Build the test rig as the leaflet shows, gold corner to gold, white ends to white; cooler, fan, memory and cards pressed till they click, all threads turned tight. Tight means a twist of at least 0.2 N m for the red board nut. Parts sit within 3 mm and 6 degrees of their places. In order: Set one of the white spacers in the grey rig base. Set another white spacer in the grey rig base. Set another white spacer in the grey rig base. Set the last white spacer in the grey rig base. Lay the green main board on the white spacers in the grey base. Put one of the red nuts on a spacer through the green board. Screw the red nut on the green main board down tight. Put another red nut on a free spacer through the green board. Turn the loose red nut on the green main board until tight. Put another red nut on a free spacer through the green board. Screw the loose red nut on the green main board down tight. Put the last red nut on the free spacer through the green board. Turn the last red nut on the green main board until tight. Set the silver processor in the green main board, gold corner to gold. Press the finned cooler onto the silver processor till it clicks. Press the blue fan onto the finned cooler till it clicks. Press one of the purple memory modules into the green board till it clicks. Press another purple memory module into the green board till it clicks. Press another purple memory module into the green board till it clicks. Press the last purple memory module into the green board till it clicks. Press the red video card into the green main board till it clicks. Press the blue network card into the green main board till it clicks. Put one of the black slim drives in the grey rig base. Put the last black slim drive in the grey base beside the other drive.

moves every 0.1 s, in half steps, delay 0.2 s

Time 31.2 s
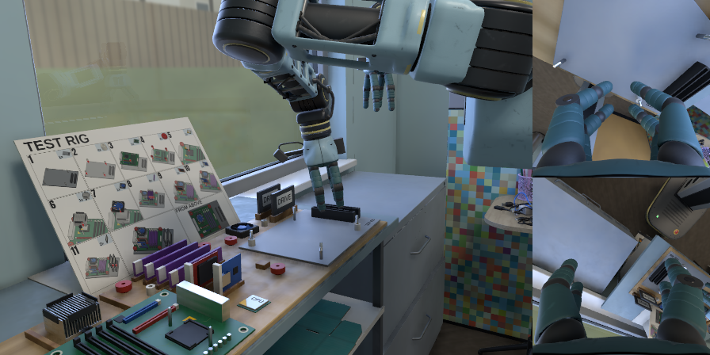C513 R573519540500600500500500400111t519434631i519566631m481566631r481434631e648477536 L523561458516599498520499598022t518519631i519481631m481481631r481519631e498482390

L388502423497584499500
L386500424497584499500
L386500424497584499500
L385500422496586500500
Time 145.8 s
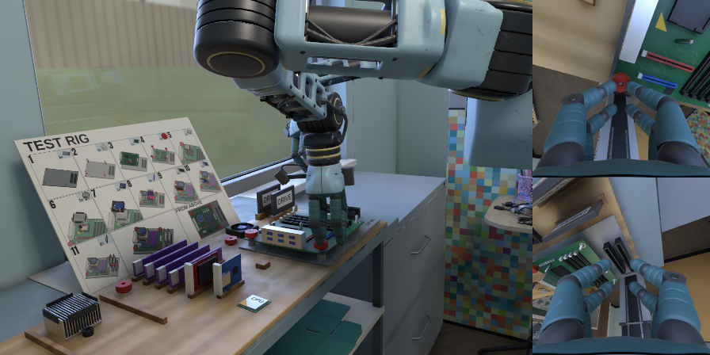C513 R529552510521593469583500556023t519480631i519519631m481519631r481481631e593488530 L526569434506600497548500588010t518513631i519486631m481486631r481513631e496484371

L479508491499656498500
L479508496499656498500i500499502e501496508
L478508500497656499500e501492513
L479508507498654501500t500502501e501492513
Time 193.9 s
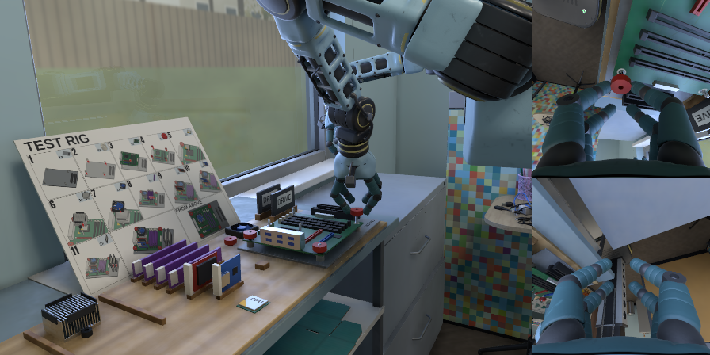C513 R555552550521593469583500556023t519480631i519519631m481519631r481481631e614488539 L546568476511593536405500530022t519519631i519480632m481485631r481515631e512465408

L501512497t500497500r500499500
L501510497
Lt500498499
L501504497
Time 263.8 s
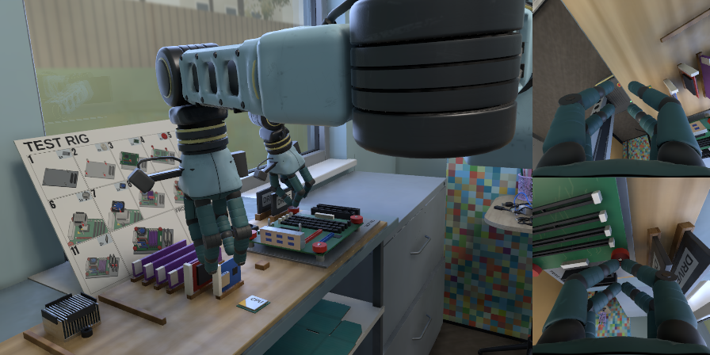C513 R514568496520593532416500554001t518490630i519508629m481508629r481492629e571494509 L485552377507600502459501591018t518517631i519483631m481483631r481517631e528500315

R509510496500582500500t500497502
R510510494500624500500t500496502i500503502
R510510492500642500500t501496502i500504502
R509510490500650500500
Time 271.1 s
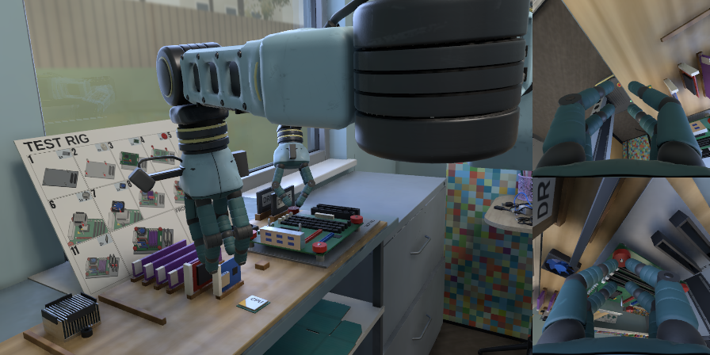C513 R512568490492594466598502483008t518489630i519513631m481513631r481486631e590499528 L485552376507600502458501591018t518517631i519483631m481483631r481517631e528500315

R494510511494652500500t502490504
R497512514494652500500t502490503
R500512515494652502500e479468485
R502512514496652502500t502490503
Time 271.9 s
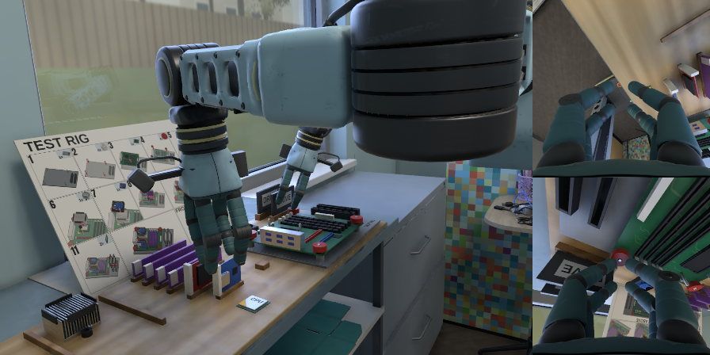C513 R509568493464593510477501403010t519487631i519513631m481513631r481486631e589489527 L485552376507600502459501591018t518517631i519483631m481483631r481517631e528500315

Rt501491502
hold
hold
R504504505t501488502i500502500m500502500r500498500
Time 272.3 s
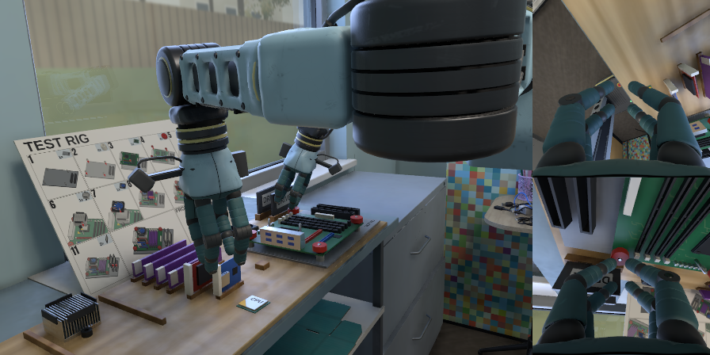C513 R509568493465593514466501406010t519487631i519513631m481513631r481486631e588489527 L485552377507600502459501591018t518517631i519483631m481483631r481517631e528500315

R504498505498496501500
R503496501498456501500t500494501i500502500m500502500
R502492495498410501500t499505499
R504496490500376500500t499508498e533506523
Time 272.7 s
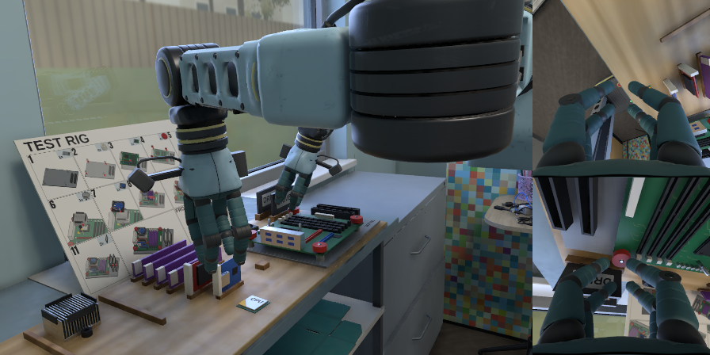C513 R509568494464593511472501404022t520476633i519515631m481515631r481485631e589490527 L485552377507600502459501591018t518517631i519483631m481483631r481517631e528500315

R504498488498360501500
R504498490498354501500
R505498491499352503500
R510498492499352503500t500501500
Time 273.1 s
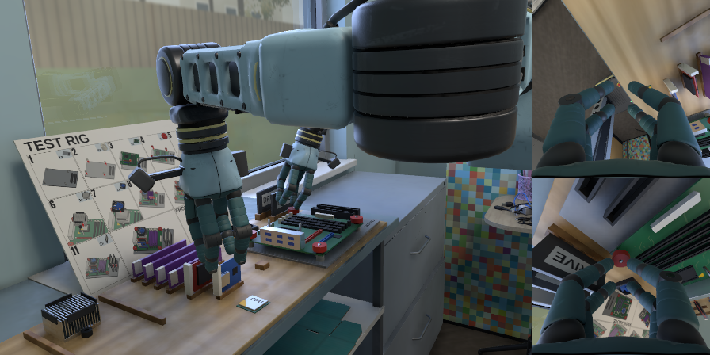C513 R510568491468593484544500410015t519483631i519515631m481515631r481485631e594492531 L485552377507600502459501591018t518517631i519483631m481483631r481517631e528500315

R512498493497350503500
R515498494496350502500
R516500496498350501500
R514500498498350501500
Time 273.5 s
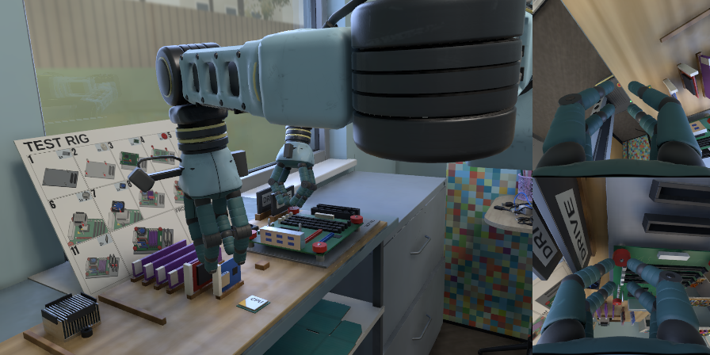C513 R512568490490593465596500473014t519484631i519515631m481515631r481485631e590499528 L485552377507600502459501591018t518517631i519483631m481483631r481517631e528500315

R515500500498352501500
R515498505498352501500
R514498507500352500500
R512498508500352500500
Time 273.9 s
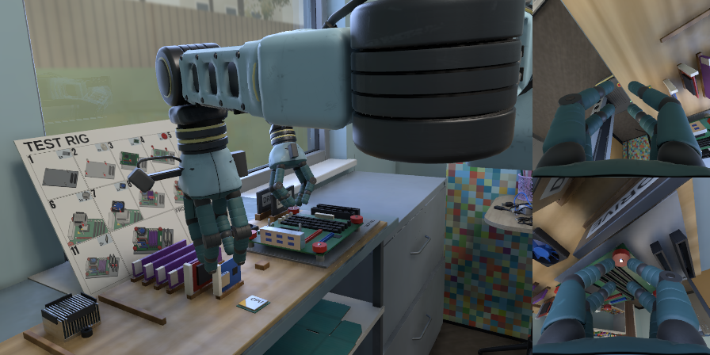C513 R514568490520593468584500554014t519484631i519515631m481515631r481485631e578502517 L485552377507600502459501591018t518517631i519483631m481483631r481517631e528500315

R509498511500352500500
R505498513500352500500
R504498514500352500500i500499500m500499500r500501500
R499498513500352500500t500507498i500489496m500488496r500511496e490472482
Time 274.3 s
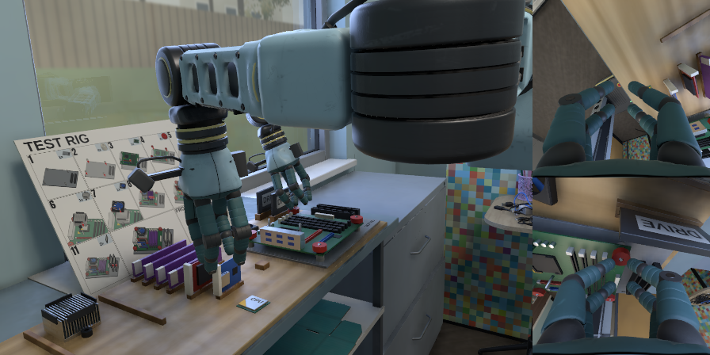C513 R516568492537593493516501599014t519484631i519515631m481515631r481485631e570501507 L485552377507600502459501591018t518517631i519483631m481483631r481517631e528500315

R498500512502352499500t500501500i500498500m500498500r500502500e500472500
R496500510500352500500t500510496i500485493m500484493r500515493e508466514
R495500509500360500500t500498501i500504502m500504502r500496502
R496504506500400500500
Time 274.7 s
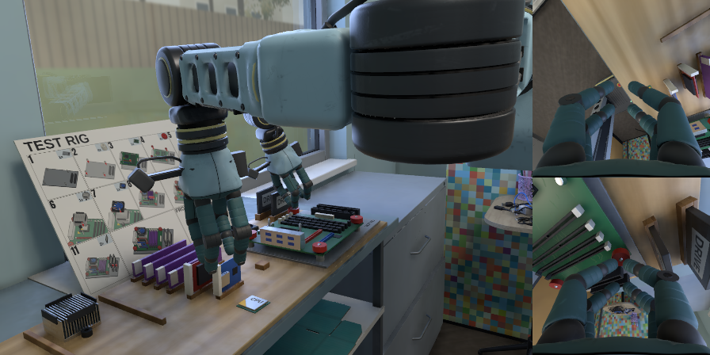C513 R515568495529593524436500577004t519488630i519509629m481509630r481491629e570497506 L485552377507600502459501591018t518517631i519483631m481483631r481517631e528500315

R502510504500452500500m500507503
R506510500500526500500m500504501
R509510496500586500500r500499500
R510510494500626500500t500497501i500504501
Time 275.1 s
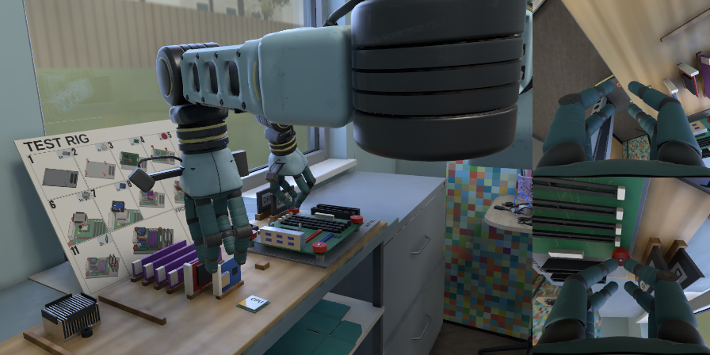C513 R514568496518593533412500548005t519489630i519511630m481513631r481487631e571494508 L485552377507600502459501591018t518517631i519483631m481483631r481517631e528500315

R510510492499642498500t500496502i500505502
R509510490499648498500
R506510489499650498500i500506502
R504510488501652497500i500507502
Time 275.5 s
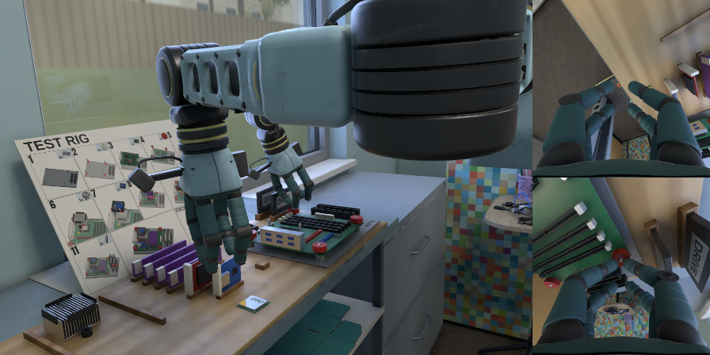C513 R515568494535593512467501594006t518488631i519510630m481513631r481487631e569499505 L485552377507600502459501591018t518517631i519483631m481483631r481517631e528500315

R504510488501652497500t500501500i500508503
R502508490499652498500t500501499i500509504
R501508491497652499500i500509504
R497508493497652499500t500501499i500510505
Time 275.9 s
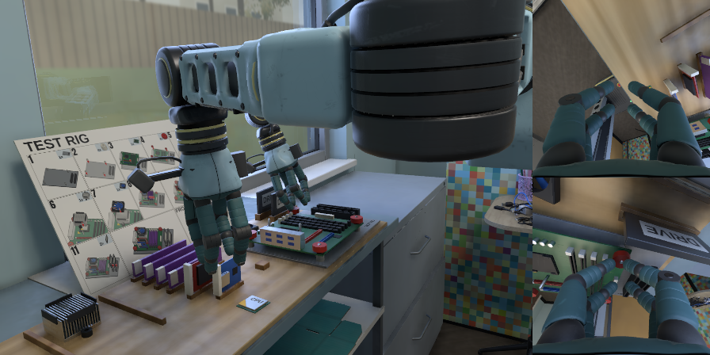C513 R515568491531593483549500587008t518486632i519510629m481513631r481487631e572501510 L485552377507600502458501591018t518517631i519483631m481483631r481517631e528500315

R495508493497652497500i500511505
R493508494495652498500i500512505e572494570
R494508496495652498500i500513506
R493508499494652500500i500513506
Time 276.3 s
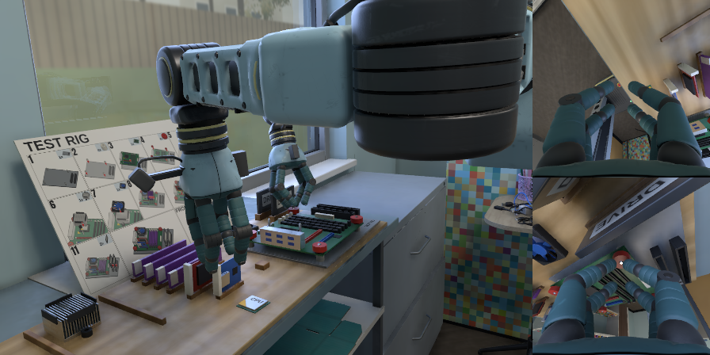C513 R513568490503594465599501511008t518486631i519510629m481514631r481487631e583501522 L485552377507600502459501591018t518517631i519483631m481483631r481517631e528500315

R494510500494652500500i500514506
R493510503494650500500
R493510505494650502500i500515505
R497512508494650502500i500515505
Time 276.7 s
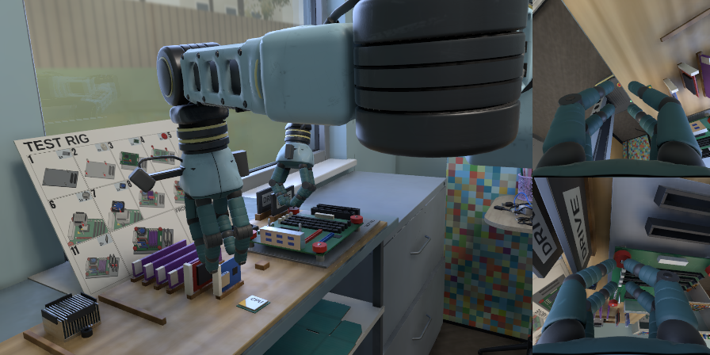C513 R511568491478593472581502441008t518486631i519511630m481514631r481487631e593496530 L485552377507600502459501591018t518517631i519483631m481483631r481517631e528499315

R497512508496650502500i500515505e485464489
R499512509496650502500i500516505
R500512511497644503500
R499510509500606504500i500517505
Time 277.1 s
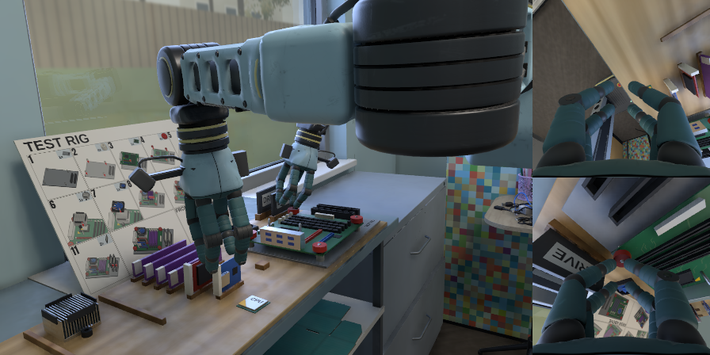C513 R510568493464593497510501401008t518486631i519511630m481514631r481487631e592490529 L485552377507600502459501591018t518517631i519483631m481483631r481517631e528499315

Ri500518505
hold
R501512502499510503500i500519505
hold
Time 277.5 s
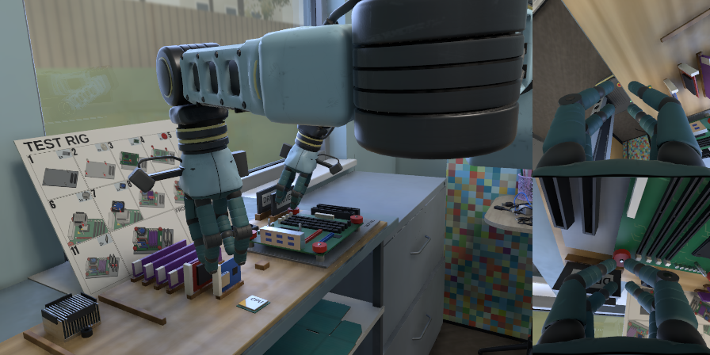C513 R510568494465593513467501406009t518486631i519511630m481514631r481487631e588489527 L485552377507600502459501591018t518517631i519483631m481483631r481517631e528500315

Ri500519505
hold
R500508500t500498500i500522505m500502500r500498500
R500500500i500523505
R499498498500476500500i500524504
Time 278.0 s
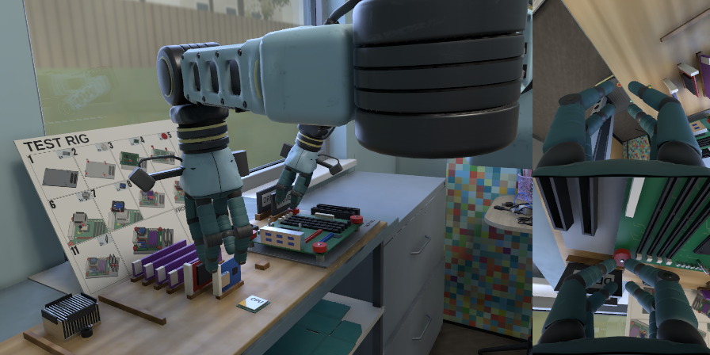C513 R510568494465593513466500406009t518486631i519512631m481514631r481487631e588490527 L485552377507600502459501591018t518517631i519483631m481483631r481517631e528500315

R500494494500428500500i500508501
R502496488500386500500e533504523
R504498488498360501500i500502500e533514523
R505496491499350503500i500492498
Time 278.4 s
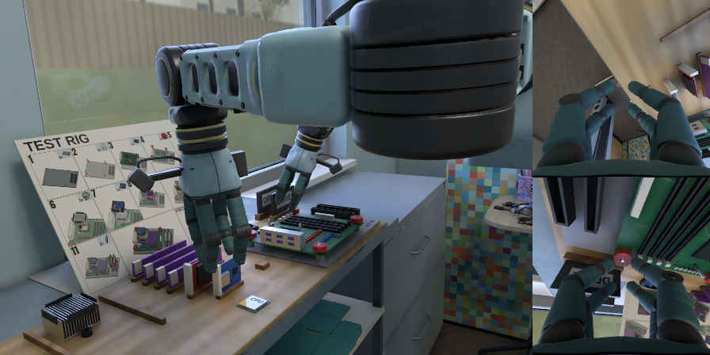C513 R509568493464593505488500401024t518485631i519525634m481515631r481485631e591490529 L485552377507600502459501591018t518517631i519483631m481483631r481517631e528500315

R508496492499346503500i500490497
R510500492499344503500
R512498493496342502500
R512498493496342502500
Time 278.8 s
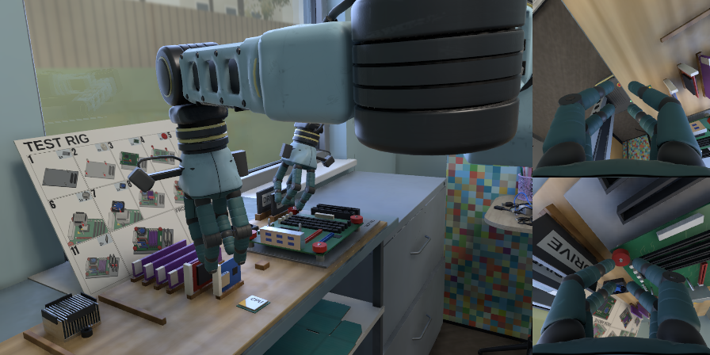C513 R510568491473593477566500425018t518484631i519519632m481515631r481485631e593495530 L485552377507600502458501591018t518517631i519483631m481483631r481517631e528499315

R516498496496342502500
R516498498496342502500i500499500
R516498502498342501500
R515498505498342501500
